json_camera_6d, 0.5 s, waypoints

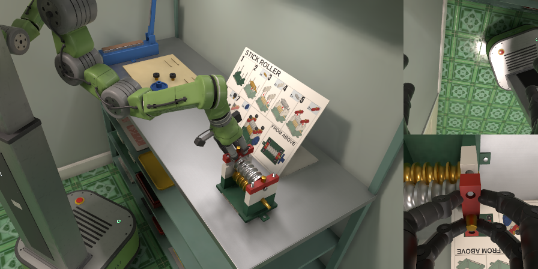R 95 49 978, 30 59 74, -51 -56 65, 13, tips 18 -14 145, 18 15 145, -18 12 146, -18 -11 145. L -595 -401 1495, -2 77 63, 63 50 -60, 126, tips 18 74 147, 18 -74 147, -18 -74 147, -18 74 147. Base. Camera 809, 2 -77 -63
{"right": {"position": [0.095, 0.049, 0.978], "rotation": [-0.807, 0.576, -0.130, -0.507, -0.561, 0.654], "gripper": 0.013, "thumb": [0.018, -0.014, 0.145], "index": [0.018, 0.015, 0.145], "middle": [-0.018, 0.012, 0.146], "ring": [-0.018, -0.011, 0.145]}, "left": {"position": [-0.595, -0.401, 1.495], "rotation": [0.780, -0.386, 0.492, 0.625, 0.503, -0.597], "gripper": 0.126, "thumb": [0.018, 0.074, 0.147], "index": [0.018, -0.074, 0.147], "middle": [-0.018, -0.074, 0.147], "ring": [-0.018, 0.074, 0.147]}, "base": [0.000, 0.000, 0.000]}

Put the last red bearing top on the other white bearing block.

{"right": {"position": [0.095, 0.052, 0.981], "rotation": [-0.807, 0.577, -0.130, -0.506, -0.561, 0.655], "gripper": 0.000, "thumb": [0.018, 0.017, 0.127], "index": [0.018, -0.030, 0.113], "middle": [-0.018, -0.032, 0.113], "ring": [-0.018, 0.034, 0.111]}, "left": {"position": [-0.595, -0.401, 1.495], "rotation": [0.780, -0.386, 0.492, 0.625, 0.503, -0.597], "gripper": 0.126, "thumb": [0.018, 0.074, 0.147], "index": [0.018, -0.074, 0.147], "middle": [-0.018, -0.074, 0.147], "ring": [-0.018, 0.074, 0.147]}, "base": [0.000, 0.000, 0.000]}
